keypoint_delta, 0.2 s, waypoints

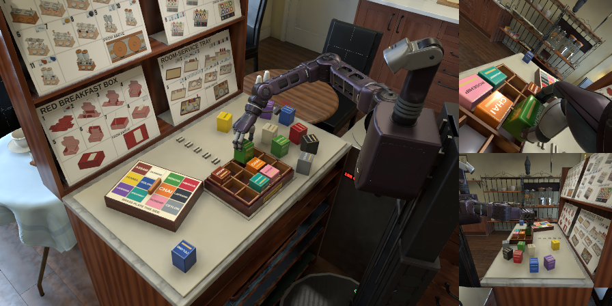R 80 859 1080, -2 99 -14, -66 -12 -74, 47, tips 12 9 104, 19 68 105, 5 68 105, -8 36 47, -18 35 43. Base. Camera 994, 2 64 77, 100 -3 0

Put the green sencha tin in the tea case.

R500510500492498497511504519t501522496i499489499m501488498r500499500l501499500 B500500500
